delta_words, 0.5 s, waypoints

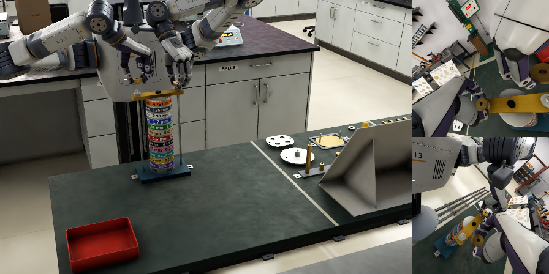R -209 446 1336, 0 100 -1, 82 0 58, 24, tips 16 26 124, 23 66 126, 6 64 125, -10 42 56, -22 42 51. L -94 484 1407, 0 100 0, -69 0 72, 23, tips 15 -26 124, 24 -63 125, 6 -65 125, -10 -43 56, -22 -42 51. Base. Camera 800, 0 43 90, 100 1 0

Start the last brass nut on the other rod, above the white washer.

R left 9 up 3 away 26 tipaway 1 ccw 4 close 15t502514496i499491498m500495498r500500500l501499501 L down 1 tipaway 0 close 15t500485496i499506498m499508497r500500500l501501501 B500500500
